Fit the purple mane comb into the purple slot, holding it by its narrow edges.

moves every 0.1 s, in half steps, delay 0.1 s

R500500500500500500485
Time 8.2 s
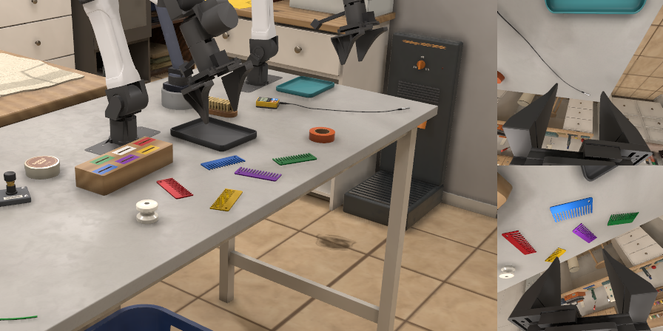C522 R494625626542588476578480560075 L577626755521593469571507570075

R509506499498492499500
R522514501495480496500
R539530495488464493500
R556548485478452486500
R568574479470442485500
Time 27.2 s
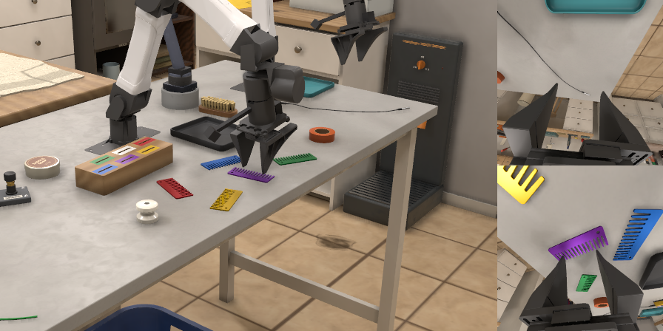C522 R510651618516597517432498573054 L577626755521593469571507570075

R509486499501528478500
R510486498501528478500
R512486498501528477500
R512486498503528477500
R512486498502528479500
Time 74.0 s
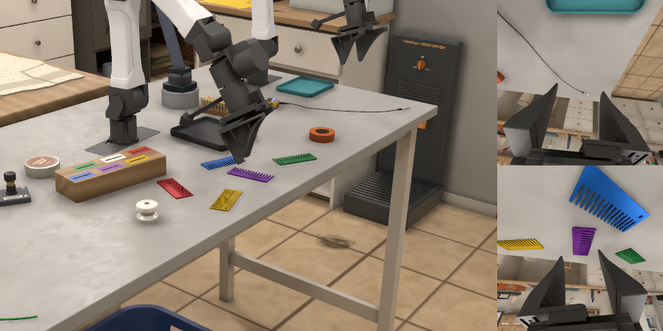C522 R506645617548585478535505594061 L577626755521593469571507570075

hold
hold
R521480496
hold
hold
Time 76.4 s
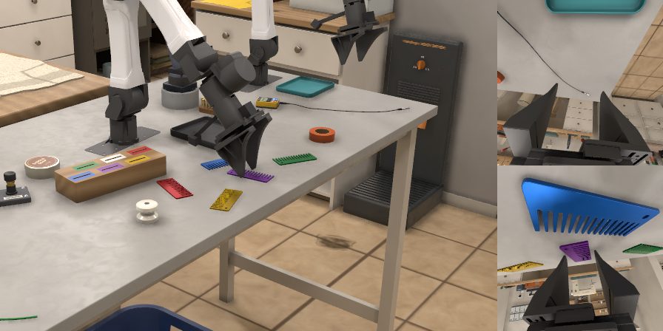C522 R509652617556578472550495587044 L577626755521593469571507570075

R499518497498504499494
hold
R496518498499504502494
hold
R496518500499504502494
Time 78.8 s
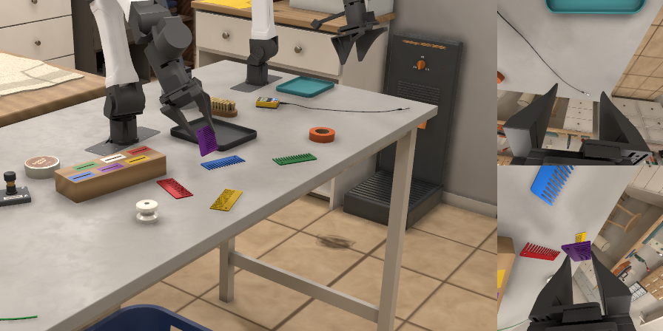C522 R483628607546579459584446490037 L577626755521593469571507570075

R416476512558584457500
R419480511556584456500
R424484511555582454500
R428484510552582450500
R431486508549582447500
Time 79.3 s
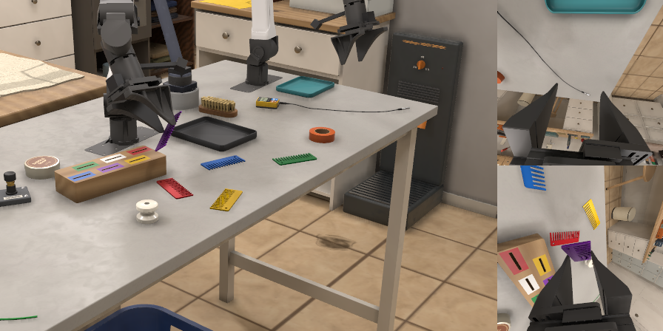C522 R465623603540580455551440438037 L577626755521593469571507570075

R435492505548582444500
R438500502549582443500
R442504499549582443500
R445506496545582441500
R448500489534582441500
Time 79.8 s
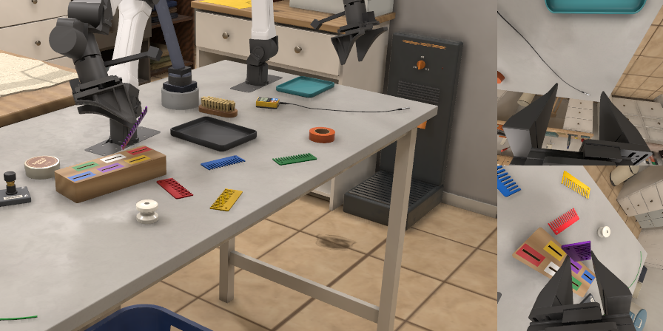C522 R449621600538579452496449414037 L577626755521593469571507570075

R452494484524582445500
R461494485518576447500
R470492485514568452500
R475492483509558458500
R481494483506546466500
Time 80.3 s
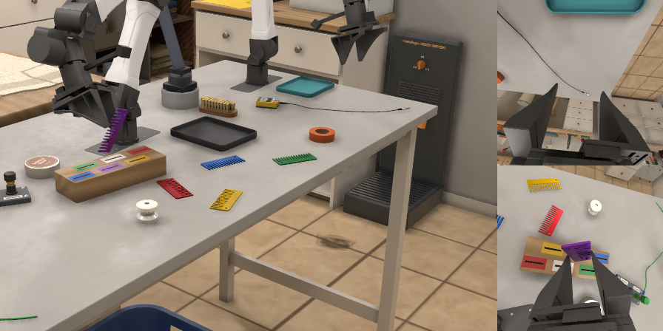C522 R440622598536577447447470421037 L577626755521593469571507570075

R488494486502534475500
hold
hold
hold
hold
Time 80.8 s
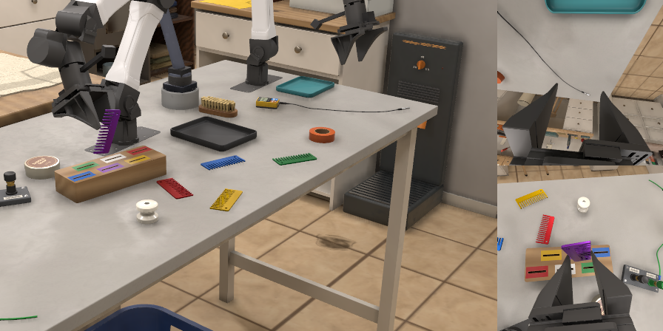C522 R438622597535575444432479429037 L577626755521593469571507570075

hold
hold
R511508494496500489500
R518520493498500484500
R517528492498502480500
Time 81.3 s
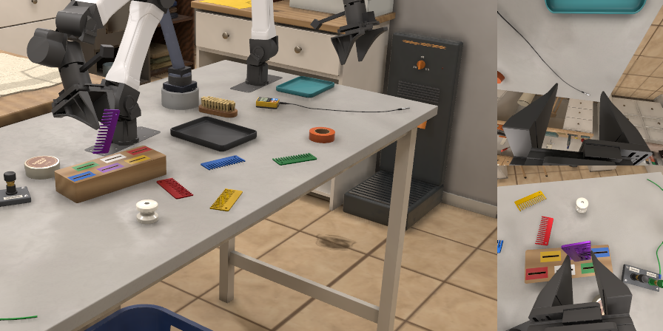C522 R438622596536575444431480430037 L577626755521593469571507570075

R509526489498506480500
R506518487495506481500
R504510486493506482500
R503506488492504483500
R506506492492504483500
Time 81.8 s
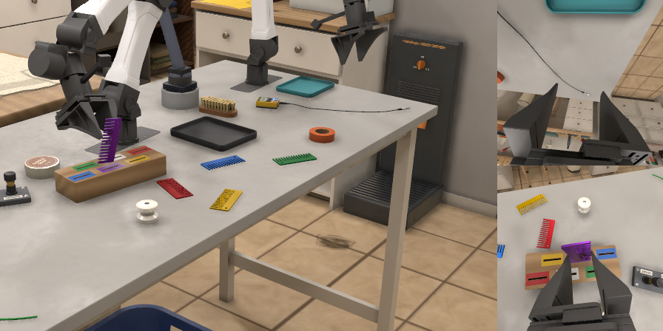C522 R439627596540572443428486432037 L577626755521593469571507570075

R503504493
hold
hold
hold
hold
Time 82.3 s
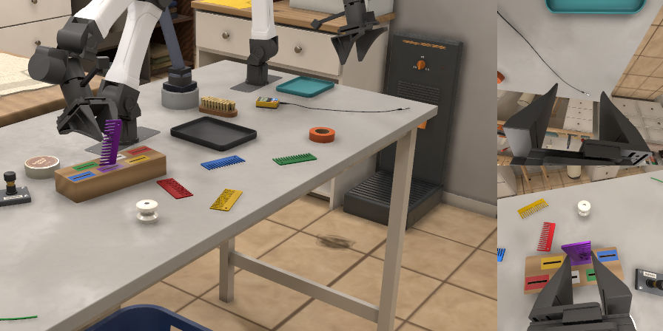C522 R440627595542569441428486432037 L577626755521593469571507570075

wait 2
R508508497500498496500
R512512498499494497500
R510520498500496500500
R503524497502498505500
R503526497502500505500
R502522496
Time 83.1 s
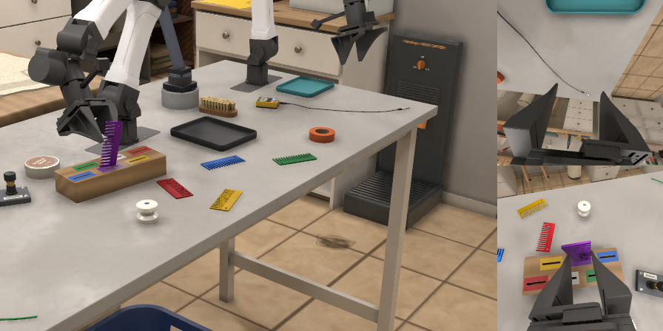C522 R440628595543569442429486431037 L577626755521593469571507570075

R502518496500504504500
R503510497496504505500
hold
hold
hold
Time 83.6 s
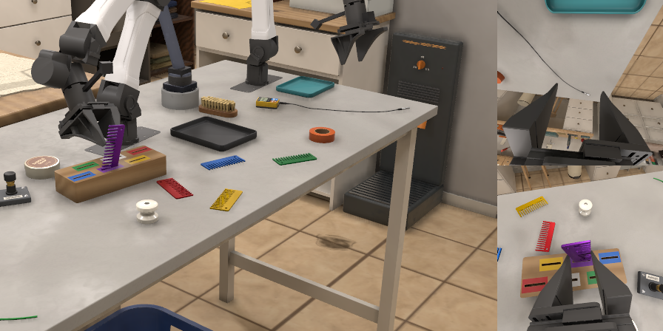C522 R441630595541570441429484431037 L577626755521593469571507570075

hold
hold
R502494501493502497500
R504486506489502491500
R507484509486502487500
R510484513487502486500
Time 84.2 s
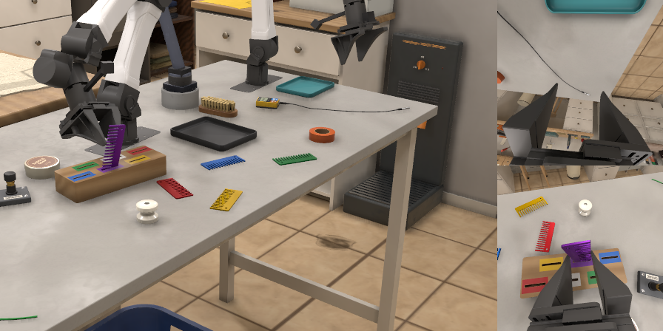C522 R441629595541568439428484433037 L577626755521593469571507570075

R510494513488498486500
R508502512490494487500
R501498503490494487500
R496492494490492489500
R493494491492494488500
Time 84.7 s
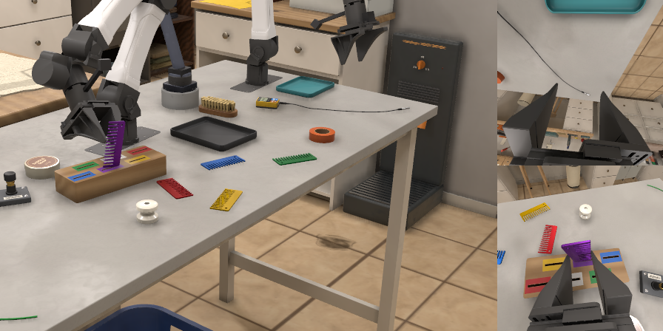C522 R441628596544563437427485434037 L577626755521593469571507570075

R493496491495494487500
R496500494502494486500
R498502495505494483500
R494502489
R491504485500496489500
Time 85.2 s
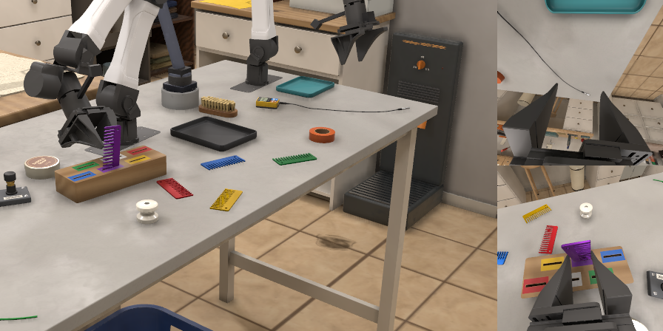C522 R440631596550561439426493433037 L577626755521593469571507570075

R497516492500496489500
R503528499502498490500
R506530502
R506528502498498495500
R505522504
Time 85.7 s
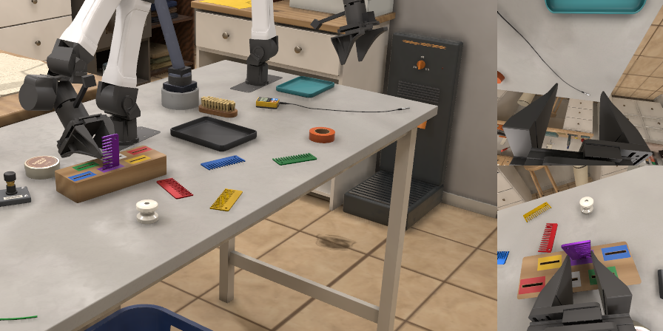C522 R439636595554562442426500432037 L577626755521593469571507570075

hold
hold
R505506504497498497500
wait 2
R510500513497496497500
R516494524498496495500
R520494530498494495500
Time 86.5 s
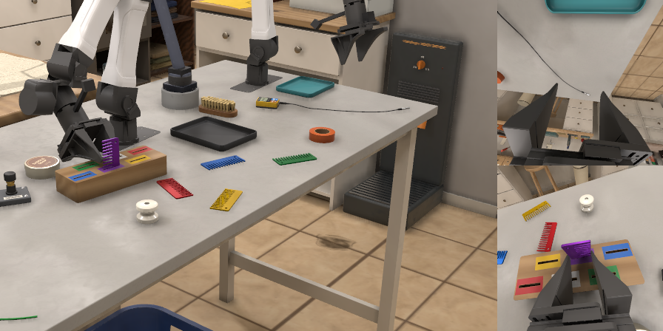C522 R439637595554561442427501432037 L577626755521593469571507570075

R524494536501492494500
R527496538
R527498538501490492500
R529498539501490492500
R528498536501490492500
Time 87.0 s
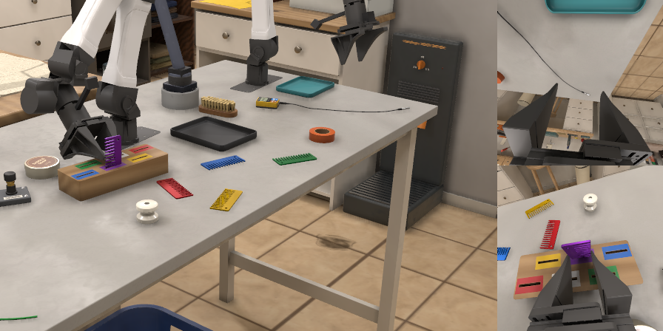C522 R440636598555561443428499431037 L577626755521593469571507570075

R527498533
hold
hold
hold
hold
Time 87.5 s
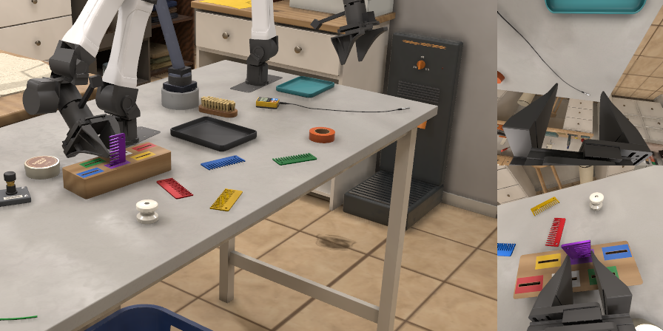C522 R442636600556561444430499429037 L577626755521593469571507570075

R500502504507502494500
R490506493512506497500
R489508491
R493510491514506497500
R493508491512504498500
hold
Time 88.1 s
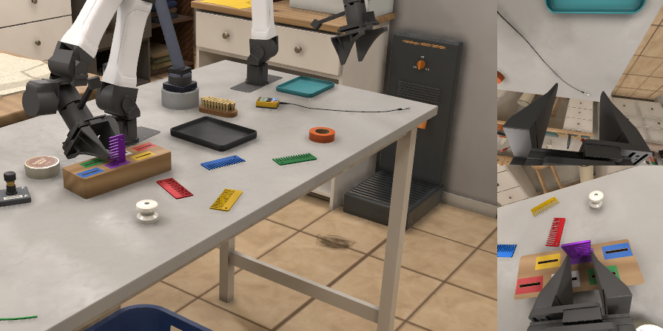C522 R442637600557562445429503430037 L577626755521593469571507570075

hold
hold
hold
R494504493506502502527
hold
hold
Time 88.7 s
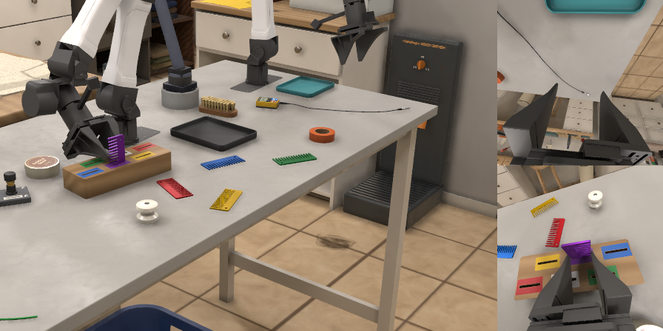C522 R441637600557562446429504430050 L577626755521593469571507570075

hold
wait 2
R486470503497500503500
R476438511488500502500
R462410523
R458394536
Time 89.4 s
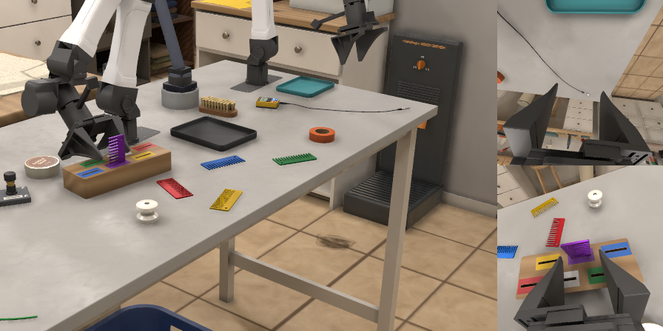C522 R439635600555562444427503431064 L577626755521593469571507570075

R465398550498492499500
R477414564508488497500
R490428563
R500444556
R507464544511488494500
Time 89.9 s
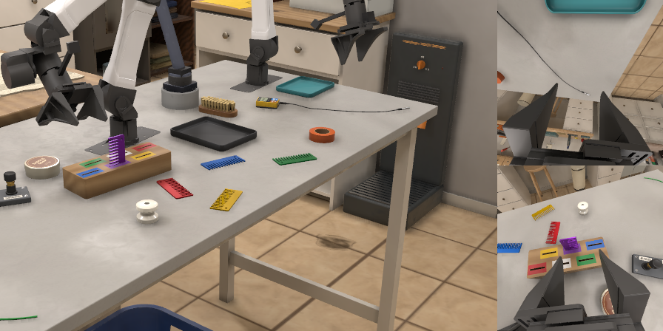C522 R429619604552561440426498433064 L577626755521593469571507570075

hold
hold
hold
hold
hold
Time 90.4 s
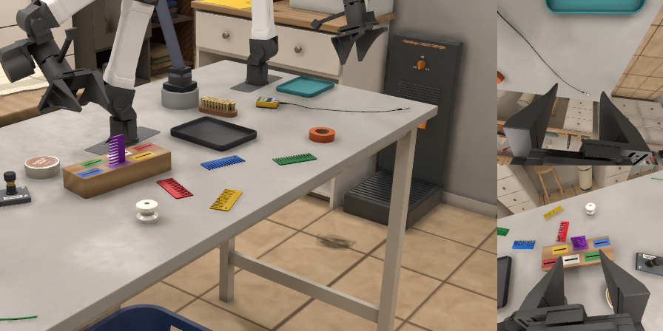C522 R430615609556561445428503430064 L577626755521593469571507570075

hold
hold
hold
hold
hold
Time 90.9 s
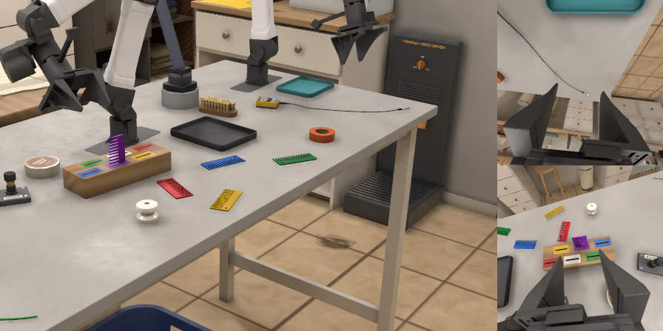C522 R430615609557561445429503430064 L577626755521593469571507570075

hold
hold
hold
hold
hold
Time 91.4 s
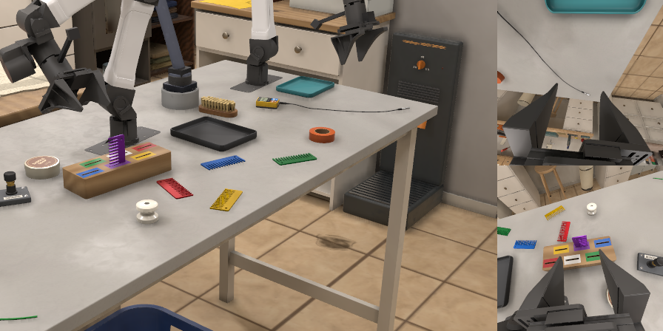C522 R430615609557561445429503430064 L577626755521593469571507570075

done
